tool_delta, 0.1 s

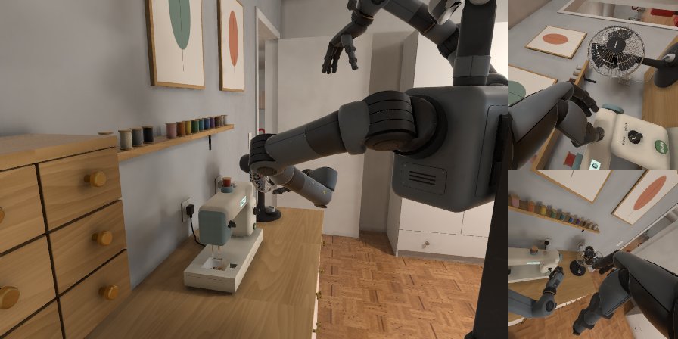R 273 -96 1045, 0 100 0, -51 0 86, 96, tips 17 -13 122, 29 106 124, 6 107 125, -18 107 121. L 76 327 1166, -79 57 20, 21 57 -80, 31, tips 17 -23 123, 26 -70 125, 6 -70 124, -13 -40 67. Camera 585, 0 22 98, 100 1 0

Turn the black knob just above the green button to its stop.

R501500500 L517518519513491507501t500500500i500500500r500500500
